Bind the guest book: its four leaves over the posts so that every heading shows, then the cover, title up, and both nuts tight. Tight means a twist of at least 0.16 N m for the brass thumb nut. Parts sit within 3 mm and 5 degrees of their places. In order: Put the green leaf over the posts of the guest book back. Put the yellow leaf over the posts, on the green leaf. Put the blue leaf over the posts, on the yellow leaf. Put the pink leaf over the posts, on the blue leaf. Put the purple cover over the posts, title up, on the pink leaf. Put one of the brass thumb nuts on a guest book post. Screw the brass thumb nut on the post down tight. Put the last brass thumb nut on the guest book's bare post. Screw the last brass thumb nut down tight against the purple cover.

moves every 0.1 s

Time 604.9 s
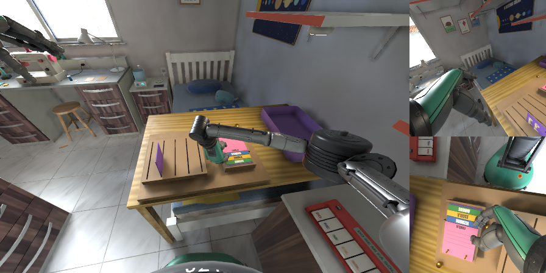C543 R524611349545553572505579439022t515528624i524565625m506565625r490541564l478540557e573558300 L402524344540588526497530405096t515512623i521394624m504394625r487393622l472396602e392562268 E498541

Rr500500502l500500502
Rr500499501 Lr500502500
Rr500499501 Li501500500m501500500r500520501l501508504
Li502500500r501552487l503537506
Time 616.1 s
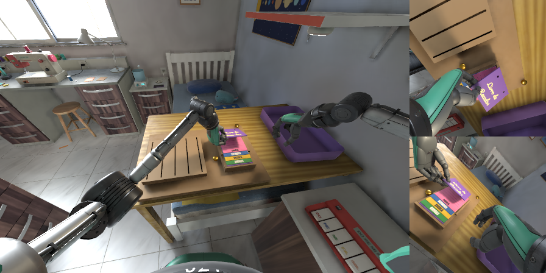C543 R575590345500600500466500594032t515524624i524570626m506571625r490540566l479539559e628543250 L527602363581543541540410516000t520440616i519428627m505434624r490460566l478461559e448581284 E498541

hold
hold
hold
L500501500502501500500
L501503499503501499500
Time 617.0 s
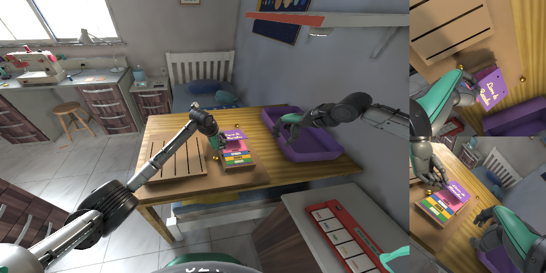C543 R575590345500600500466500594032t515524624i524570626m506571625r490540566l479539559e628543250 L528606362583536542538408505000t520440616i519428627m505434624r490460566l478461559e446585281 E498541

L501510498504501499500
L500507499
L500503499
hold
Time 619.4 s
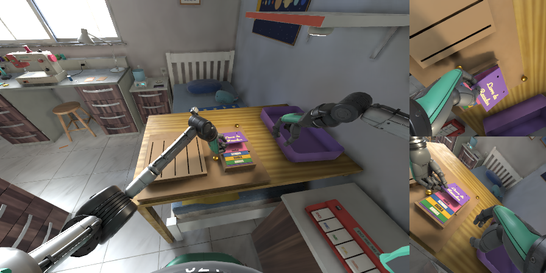C543 R575590345500600500466500594032t515524624i524570626m506571625r490540566l479539559e628543250 L528609361585534541536407503000t520440616i519428627m505434624r490460566l478461559e445588278 E498541

hold
L500501499501500501500
L500503499501499501500
L500504499
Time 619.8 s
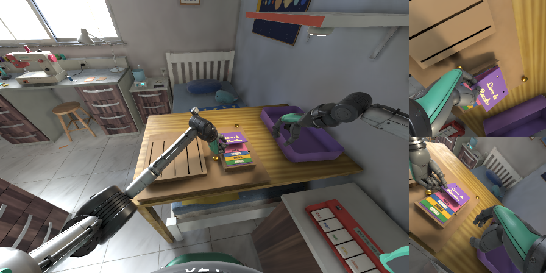C543 R575590345500600500466500594032t515524624i524570626m506571625r490540566l479539559e628543250 L528610361584535542537407502000t520440616i519428627m505434624r490460566l478461559e445588278 E498541

L500503500
hold
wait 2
L500500500
hold
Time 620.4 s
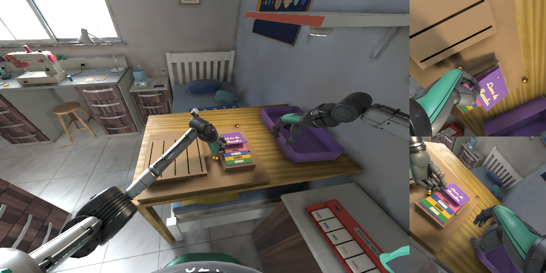C543 R575590345500600500466500594032t515524624i524570626m506571625r490540566l479539559e628543250 L528611361584535542538407502000t520440616i519428627m505434624r490460566l478461559e445588278 E498541

L500501500
hold
hold
hold
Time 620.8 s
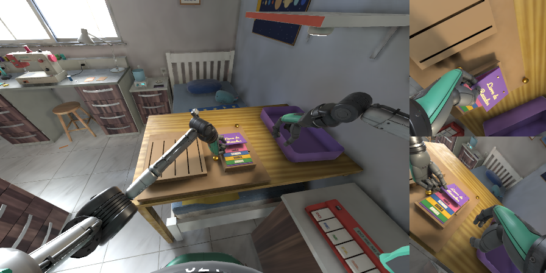C543 R575590345500600500466500594032t515524624i524570626m506571625r490540566l479539559e628543250 L528611361584535542538407502000t520440616i519428627m505434624r490460566l478461559e445588278 E498541

L500500499t491524509i500490500m500501500
Lt488543511i499486500m500501500
Lt488543510i499486500m500499500
Lt493532503i500495500m500499500
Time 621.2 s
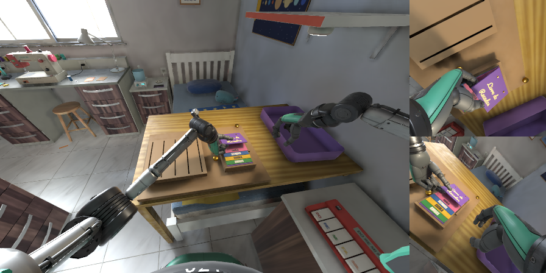C543 R575590345500600500466500594032t515524624i524570626m506571625r490540566l479539559e628543250 L528611361584535542537407502039t509479627i519418627m505434624r490460566l478461559e445588278 E498541

L500500500t499500500i500502500
Lt502487499i501505500
Lt503484499i501508500
Lt502489499i500504500
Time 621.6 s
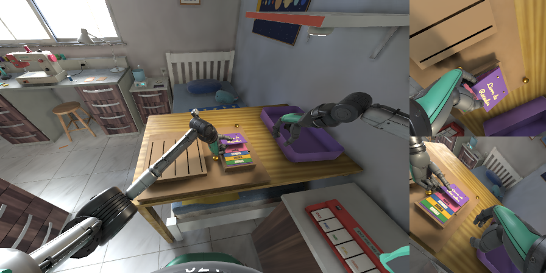C543 R575590345500600500466500594032t515524624i524570626m506571625r490540566l479539559e628543250 L528611361584535542538407502027t510470626i520424627m505433624r490460566l478461559e445588278 E498541

Lt501494499i499500500
Li500497500
Li500498500
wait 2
L501500497
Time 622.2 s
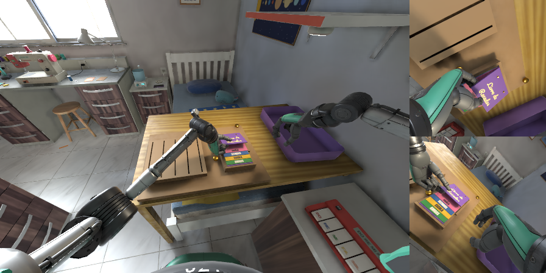C543 R575590345500600500466500594032t515524624i524570626m506571625r490540566l479539559e628543250 L528611361584535542538407502023t511466625i519422627m505433625r490460566l478461559e445588278 E498541

L502500493
L503500489e496502497
L504500487
L504500487
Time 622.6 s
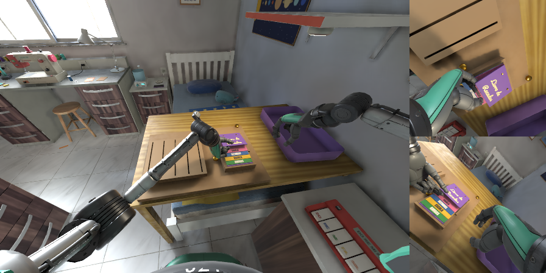C543 R575590345500600500466500594032t515524624i524570626m506571625r490540566l479539559e628543250 L530611356584535542537407502023t511466625i519422627m505433624r490460566l478461559e444589276 E498541

R500500500 L504500487
L503500489
L502500491
Lt500499499i501499499
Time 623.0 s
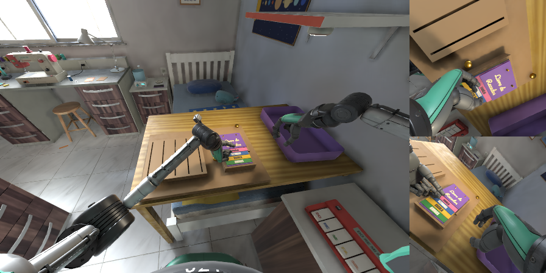C543 R575590345500600500466500594032t515524624i524570626m506571625r490540566l479539559e628543250 L531611352584535542538407502023t511466625i519422627m505434624r490460566l478461559e444591274 E498541

Lt500498499i501498498
Lt500498499
Lt500498500i501498499m499500501
hold
hold
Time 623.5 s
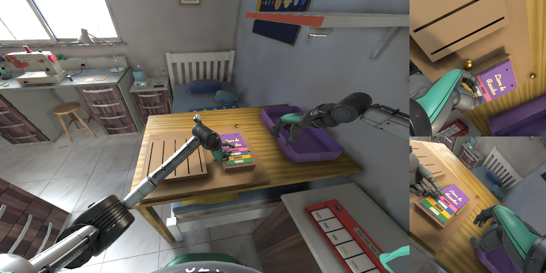C543 R575590345500600500466500594032t515524624i524570626m506571625r490540566l479539559e628543250 L531611352584535542538407502021t511463624i521420625m504433625r490460566l478461559e444591274 E498541

R498501504 L498494499500501500500
R496502510 L495487498501502500500
R493505519 L488478498502505501500
R491508527500501500500 L479472497503508501500
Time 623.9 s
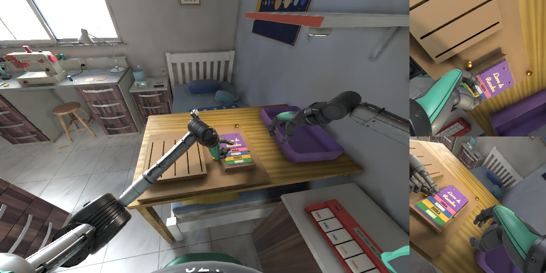C543 R573591351500600500466500594032t515524624i524570626m506571625r490540566l479539559e626548254 L527605351585535539538408498021t511463624i521420625m504433625r490460566l478461559e441591275 E498541

R488509535 L467474496505512501500e468495501
R485510541500501499500 L457481494506516502500e459495496
R484511543500501499500 L450487492507518502500e455495490
R484511543 L448492491508519502500e454493485
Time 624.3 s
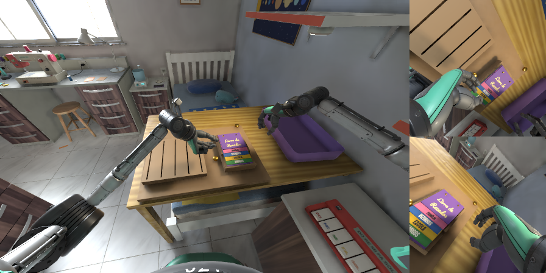C543 R567596368500600499467501595032t515524624i524570626m506571625r490540566l479539559e616559269 L509597347591534521538410481021t511463624i521420625m504433625r490460566l478461559e426588273 E498541

R485512542501501500500 L447495491509520502500
R485511543 L448494491509520502500
R485512543501501500500 L448495491508520502500
R485511544501502500500 L448494492508520503500
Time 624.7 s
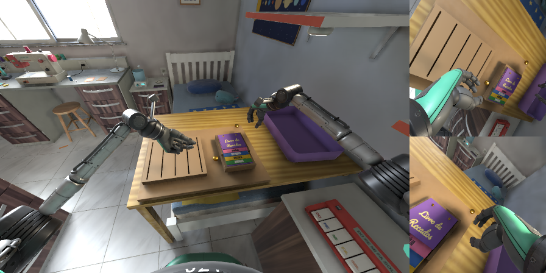C543 R560601387499600499468501595032t515524624i524570626m506571625r490540566l479539559e601562284 L487595342593536499533415459021t511463624i521420625m504433625r490460566l478461559e408584265 E498541

R486511544 L448494492508520503500
R486511542 L450494492508519502500
R489511534501501499500 L458495492506516502500
R492510527 L467496494505513502500
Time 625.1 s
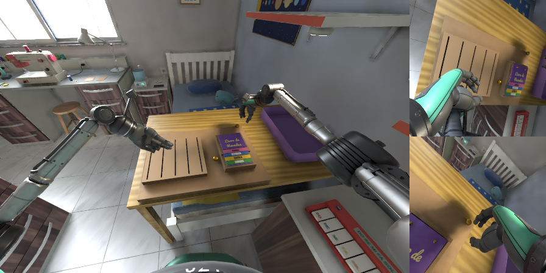C543 R555606402500600498470502595032t515524624i524570626m506571625r490540566l479539559e582559297 L467593338589540480523421443021t511463624i521420625m504433625r490460566l478461559e397578259 E498541

R494509523 L472497495505512501500
R495508520502501500500 L474497495505511501500
R497507513 L473497495504510502500
R499504505501501499500 L474496495504510502500
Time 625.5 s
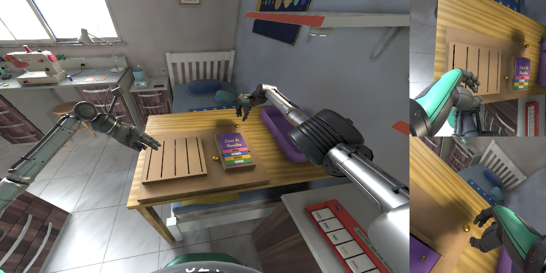C543 R552609409500600499470500595032t515524624i524570626m506571625r490540566l479539559e564550304 L455592336584544469515425435021t511463624i521420625m504433625r490460566l478461559e393575256 E498541

L478497495503509501500
L489498497
hold
hold
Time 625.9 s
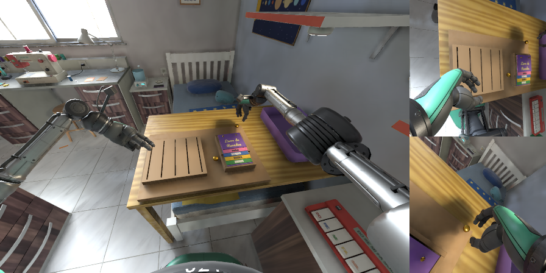C543 R553609409500600500471500596032t515524624i524570626m506571625r490540566l479539559e562549304 L451591335582545464511427433021t511463624i521420625m504433625r490460566l478461559e391573255 E498541

hold
hold
R500499497 B502500500
R501499494 B505501500
R503501492 B509501500
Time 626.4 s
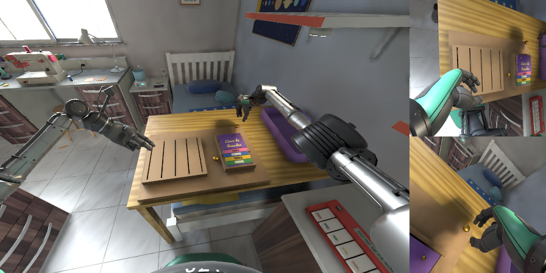C543 R553609408501600500471500596032t515524624i524570626m506571625r490540566l479539559e568553303 L451591335582545464511427433021t511463624i521420625m504433625r490460566l478461559e391573256 E498541

R502502491 B511501500
R501502489 B513502500
R502501486e525511490 B514502500
R502499485 B514502500
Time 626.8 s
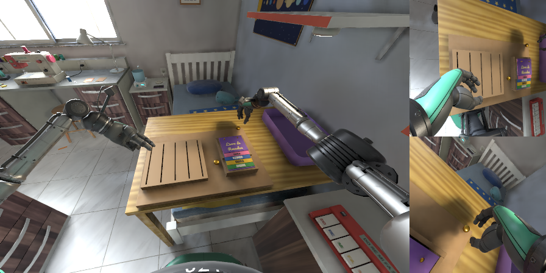C543 R554609403501600500471500596032t515524624i524570626m506571625r490540566l479539559e578559298 L451591335582545464511427433021t511463624i521420625m504433625r490460566l478461559e391573255 E498541

R502499486 B514502500
R502499487 B513502500
R502499489 B512501500
R502500490 B510501500
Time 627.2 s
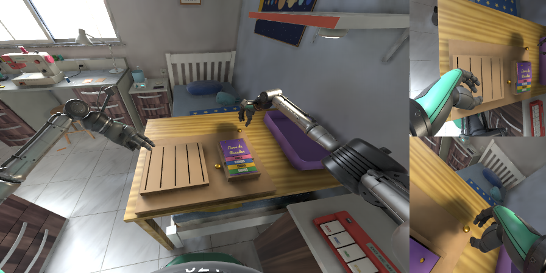C543 R555609398501600500471500596032t515524624i524570626m506571625r490540566l479539559e586562294 L451591335582545464511427433021t511463624i521420625m504433625r490460566l478461559e391573255 E498541

R501499492 B507501500
B504501500
hold
hold
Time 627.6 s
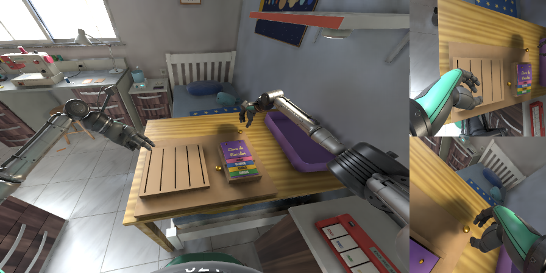C543 R555609396500600500471500596032t515524624i524570626m506571625r490540566l479539559e588563292 L451591335582545464511427433021t511463624i521420625m504433625r490460566l478461559e391573255 E498541

R501499499
hold
hold
hold
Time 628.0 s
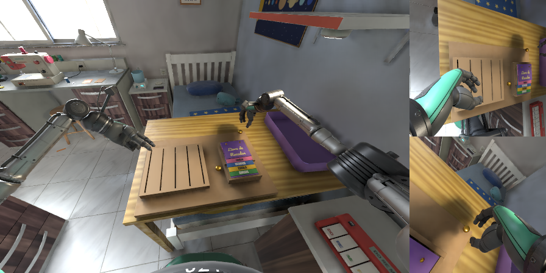C543 R555609396500600500471500596032t515524624i524570626m506571625r490540566l479539559e588563292 L451591335582545464511427433021t511463624i521420625m504433625r490460566l478461559e391573255 E498541

hold
R499502502500499500500
R498505505500498500500
R496508509500496500500
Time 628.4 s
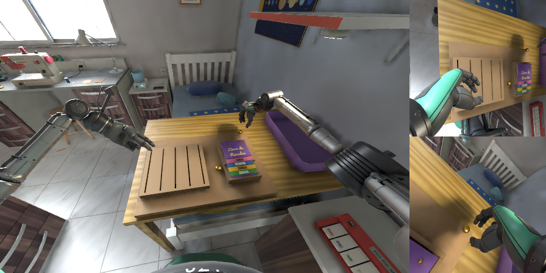C543 R555610397500600500470500595032t515524624i524570626m506571625r490540566l479539559e586563293 L451591335582545464511427433021t511463624i521420625m504433625r490460566l478461559e391573256 E498541

R495511511500494500500
R496510510500495500500
R497506506501497500500
R498503503
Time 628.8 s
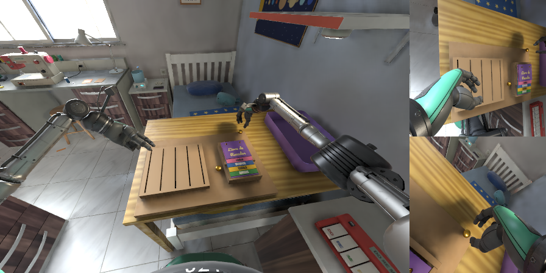C543 R553614401500600500463500593032t515524624i524570626m506571625r490540566l479539559e580561296 L451591335582545464511427433021t511463624i521420625m504433625r490460566l478461559e391573255 E498541

R500501500
hold
hold
R501503500
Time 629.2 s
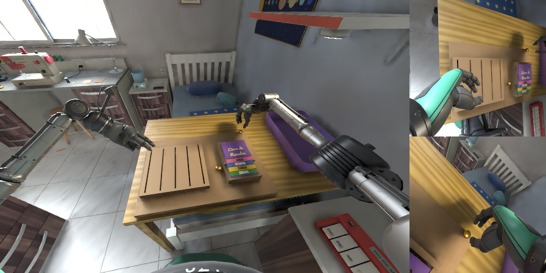C543 R553614401500600500463500593032t515524624i524570626m506571625r490540566l479539559e579561297 L451591335582545464511427433021t511463624i521420625m504433625r490460566l478461559e391573255 E498541

R501507501
R501513501
R501517502501500500500
R501520501
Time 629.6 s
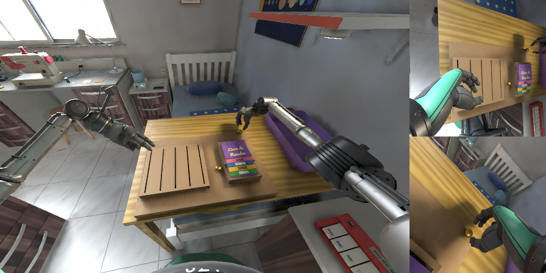C543 R553620402500600501463500593032t515524624i524570626m506571625r490540566l479539559e577562297 L451591335582545464511427433021t511463624i521420625m504433625r490460566l478461559e391573255 E498541

R501519501
R500515500
R500509500
hold
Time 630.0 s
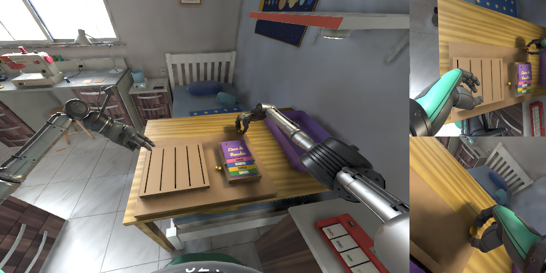C543 R553626402500600501463499593032t515524624i524570626m506571625r490540566l479539559e574564297 L451591335582545464511427433021t511463624i521420625m504433625r490460566l478461559e391573255 E498541

hold
R501499500
hold
hold
R500501499
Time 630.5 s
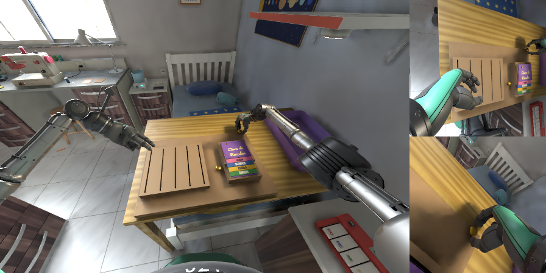C543 R554626402500600501463499593032t515524624i524570626m506571625r490540566l479539559e573563297 L451591335582545464511427433021t511463624i521420625m504433625r490460566l478461559e391573255 E498541

R500503499
R499504499500500499500
R499503499
hold
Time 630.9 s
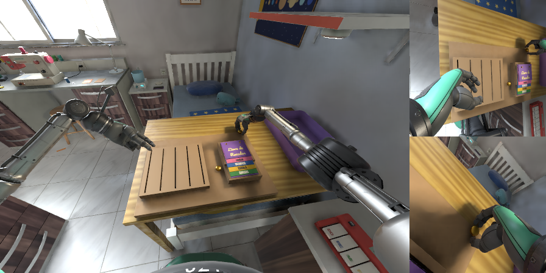C543 R553628401501600501463499593032t515524624i524570626m506571625r490540566l479539559e573564297 L451591335582545464511427433021t511463624i521420625m504433625r490460566l478461559e391573255 E498541

hold
hold
R500501500
hold
R499501500
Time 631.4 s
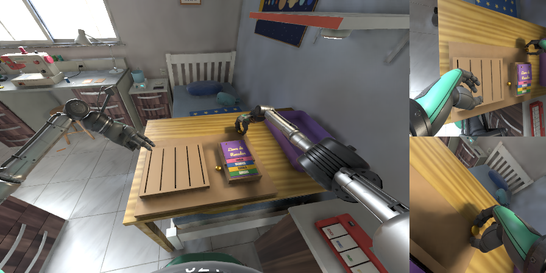C543 R553628401501600501463499593032t514523624i524570626m506571625r490540566l479539559e573564297 L451591335582545464511427433021t511463624i521420625m504433625r490460566l478461559e391573255 E498541

R499502500500499499500
Rt501500500
hold
hold
R500501500t501505500i500494500m500495500
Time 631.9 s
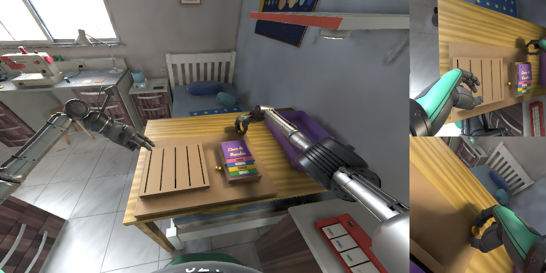C543 R553628402502600501462500593032t514523624i524570626m506571625r490540566l479539559e572564298 L451591335582545464511427433021t511463624i521420625m504433625r490460566l478461559e391573256 E498541

R500500500
Ri500494500m500495500
Rt500504500i500494500m500495500
R500501501t500504500i500494500m500495500
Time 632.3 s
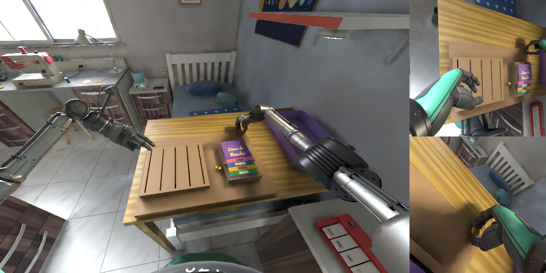C543 R553628402502600501462500593021t515527624i524563626m506564625r490540566l479539559e572564298 L451591335582545464511427433021t511463624i521420625m504433625r490460566l478461559e391573255 E498541

Rt500499500i500498499m500495500
Rm500495500
Rm500495500
Rt500505499i499497499m500499499
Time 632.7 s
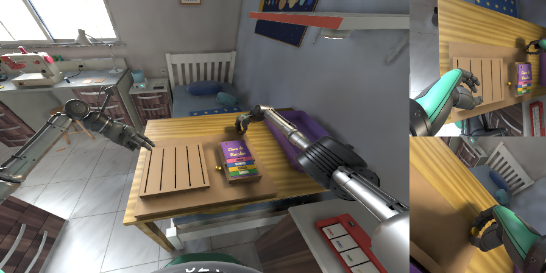C543 R553628402502600501462500593020t515526624i524562625m506559626r490540566l479539559e572563298 L451591335582545464511427433021t511463624i521420625m504433625r490460566l478461559e391573255 E498541

Rt501513497i499494499m500497498r500500498l500501498
Rt502520495i498491498m500495497r500500497
Rt502521494i498491497m500493496l501500497
R500499500i498490497m500492497r500500497l501500498
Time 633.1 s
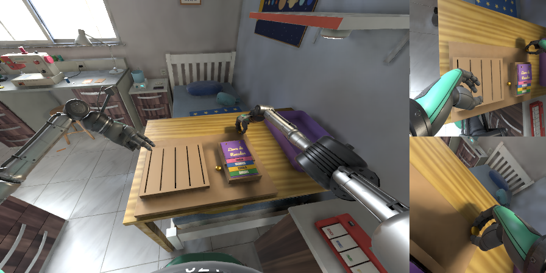C543 R553628402502600501462500593017t515529624i523561625m506559625r490540563l479539557e572563298 L451591335582545464511427433021t511463624i521420625m504433625r490460566l478461559e391573256 E498541

R500494500t502518495i499489497r500500497l501500498
R500485500r500500497l500500498
R500470499500499500500i498489496m499492496r500500497l500500498
R499459497500497500500
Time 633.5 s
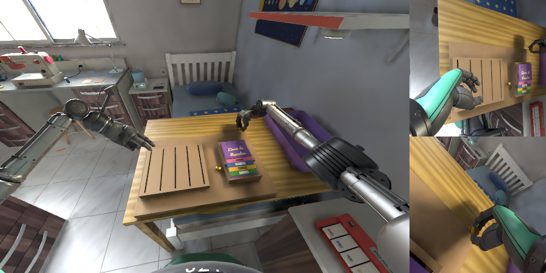C543 R553620401502600501461500592017t515529624i524561626m506559625r491540560l479539554e576563297 L451591335582545464511427433021t511463624i521420625m504433625r490460566l478461559e391573255 E498541

R497459491500489501500r500501497l500501498
R496468485500481501500
R495482481499476500500
R494493479499473500500t502519494m500493497r499501499l500501499
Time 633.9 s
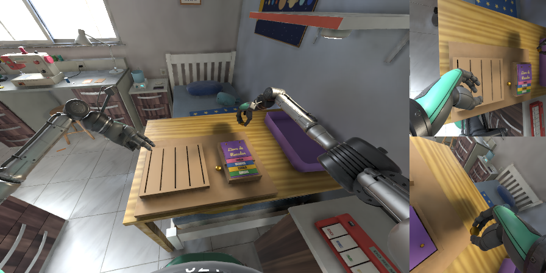C543 R551608395502600502437500578016t515529624i524561625m506559625r491541557l479540552e583562295 L451591335582545464511427433021t511463624i521420625m504433625r490460566l478461559e391573255 E498541

R494500478499472501500e506499498
R494501478499472501500
R495500478499473501500r500501499l500501499
R494500478499473501500
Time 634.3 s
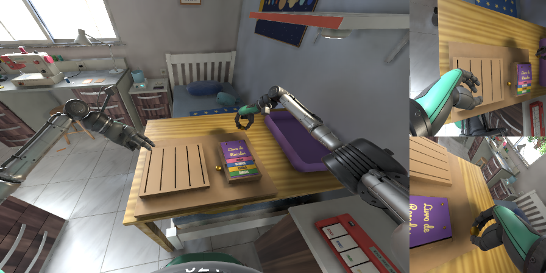C543 R549608386501600502412500547016t515529624i524561625m507559625r490542556l478542551e585562294 L451591335582545464511427433021t511463624i521420625m504433625r490460566l478461559e391573255 E498541

R493500478499472501500
R493500478499472500500
R494500478499473500500
R494500478499473500500
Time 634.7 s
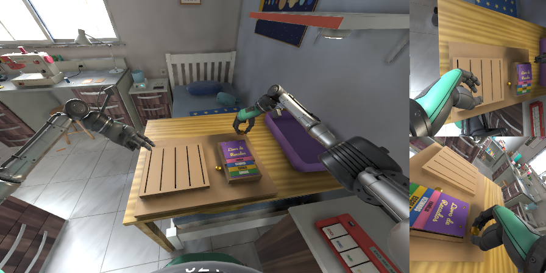C543 R546608376501600501400500508016t515529624i524561625m507559625r490542556l478542551e584561295 L451591335582545464511427433021t511463624i521420625m504433625r490460566l478461559e391573255 E498541

R494502480499475500500
R495504483499478501500
R497507487499484500500
R498507492499490500500
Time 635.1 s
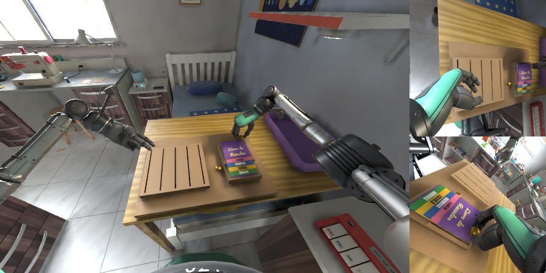C543 R545611370500600501402500479016t515529624i524561625m507559625r490542556l478542551e581561297 L451591335582545464511427433021t511463624i521420625m504433625r490460566l478461559e391573255 E498541

R499505496
hold
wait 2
R500500500
R499502500
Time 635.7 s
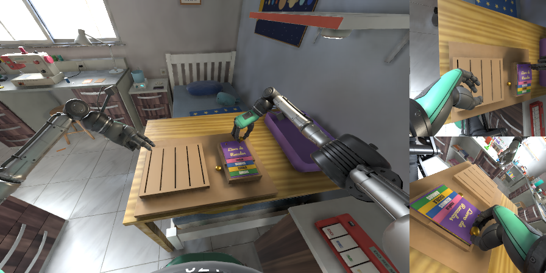C543 R544612369500600500403500477016t515529624i524561625m507559625r490542556l478542551e580561297 L451591335582545464511427433021t511463624i521420625m504433625r490460566l478461559e391573255 E498541

R499504500
R499505500
R500504500
R500503500
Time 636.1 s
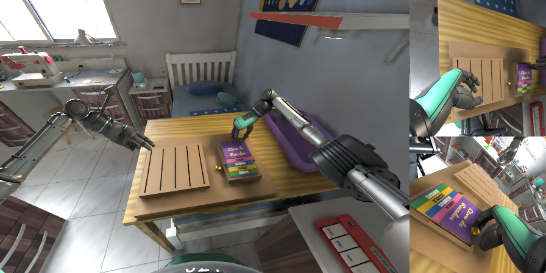C543 R544613369500600500403500477016t515529624i524561625m507559625r490542556l478542551e579561297 L451591335582545464511427433021t511463624i521420625m504433625r490460566l478461559e391573255 E498541

hold
hold
hold
R500500500
R500501500
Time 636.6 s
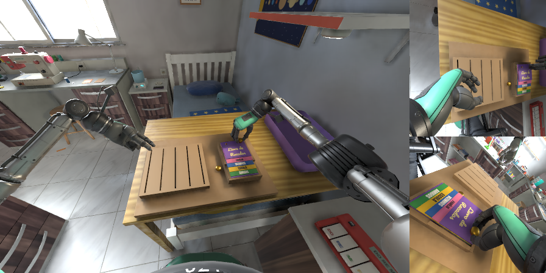C543 R544614369500600500403500477016t515529624i524561625m507559625r490542556l478542551e578561297 L451591335582545464511427433021t511463624i521420625m504433625r490460566l478461559e391573255 E498541

R500503501
R500504500
R500503500
R500502500
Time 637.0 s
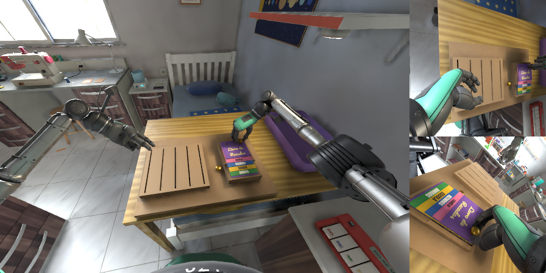C543 R544615370500600500403500477016t515529624i524561625m507559625r490542556l478542551e578561297 L451591335582545464511427433021t511463624i521420625m504433625r490460566l478461559e391573255 E498541

R500502500i499489496m499494497r500501500
hold
hold
R501502500500510500500t501517495i498490497m500495499
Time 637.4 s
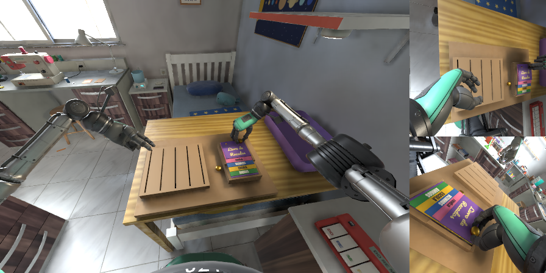C543 R544615370500600500402500479016t515529624i525561625m506559624r490543556l478542551e578561297 L451591335582545464511427433021t511463624i521420625m504433625r490460566l478461559e391573255 E498541

R503501500500522500500t501516496i498491497m500496499
R503501499500533500500t502515496e537518474
R503502499500540500500t503514496
R502502498500542500500
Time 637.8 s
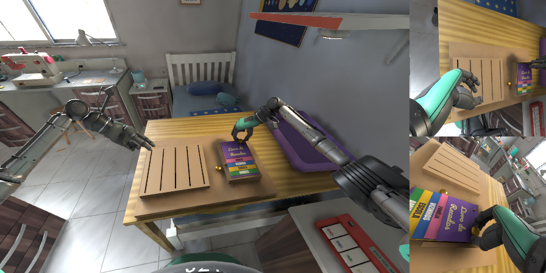C543 R545616370500600500404500528017t513529624i525561625m506560625r490543556l478542551e591568288 L451591335582545464511427433021t511463624i521420625m504433625r490460566l478461559e391573255 E498541

R501502498500543500500t503513497
R500501498500543500500
R500502498500543500500
R500502497500543500500t504513496i498492497m500495498
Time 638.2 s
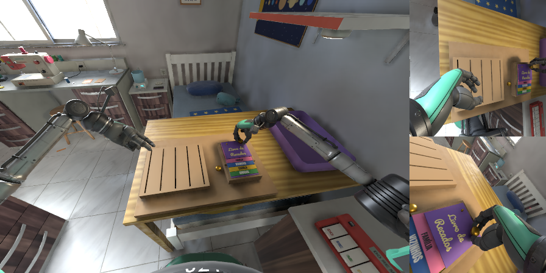C543 R545616369500600500439500579017t513529624i525561625m506560625r490543556l478542551e601572278 L451592335582545464511427433021t511463624i521420625m504433625r490460566l478461559e391573255 E498541

R499501497500543500500
R499501497500543500500t505512497
R498501497500543500500
R498501497500544500500
